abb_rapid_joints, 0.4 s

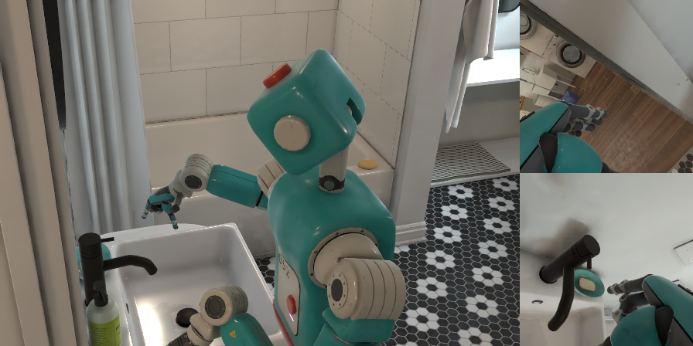R joints -31 35 51 109 37 -67 16, 197 -445 348, 4 -4 -100, 76 -64 6, 46, tips 10 -8 81, 10 69 82, 4 29 49, -6 27 44, -14 26 39. L joints 16 7 -59 120 -15 -102 55, 252 -25 327, 0 0 -100, -100 0 0, 63, tips 10 8 81, 14 -69 82, 3 -70 83, -8 -70 80, -19 -69 68. Torso joints 615. Camera 392 751 1178, -29 -81 -51, -95 31 3
T_ROB_R: MoveAbsJ [-30.6,35.5,50.7,109.4,37.4,-67.3,16.0], vmax, fine, tool0;
T_ROB_R: g_MoveTo 46.5;
T_ROB_R: Set_thumb [10.0,-7.7,81.2];
T_ROB_R: Set_index [9.8,68.8,81.9];
T_ROB_R: Set_middle [4.0,28.5,49.4];
T_ROB_R: Set_ring [-6.4,26.5,43.6];
T_ROB_R: Set_little [-14.4,25.5,39.4];
T_ROB_L: MoveAbsJ [16.4,7.2,-59.1,120.0,-14.9,-102.4,55.0], vmax, fine, tool0;
T_ROB_L: g_MoveTo 63.4;
T_ROB_L: Set_thumb [9.9,7.6,81.3];
T_ROB_L: Set_index [13.9,-69.4,82.1];
T_ROB_L: Set_middle [2.7,-69.7,82.7];
T_ROB_L: Set_ring [-8.3,-70.3,80.2];
T_ROB_L: Set_little [-18.6,-68.6,67.6];
Set_torso [614.7];

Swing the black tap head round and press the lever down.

T_ROB_R: MoveAbsJ [-37.9,29.5,58.3,117.6,41.4,-69.0,13.5], vmax, fine, tool0;
T_ROB_R: g_MoveTo 46.7;
T_ROB_R: Set_thumb [9.8,-7.6,81.3];
T_ROB_R: Set_index [9.8,69.0,82.1];
T_ROB_R: Set_middle [4.0,28.5,49.3];
T_ROB_R: Set_ring [-7.2,26.7,44.2];
T_ROB_R: Set_little [-14.2,25.4,38.9];
T_ROB_L: MoveAbsJ [16.6,7.0,-59.0,119.6,-14.8,-102.3,54.9], vmax, fine, tool0;
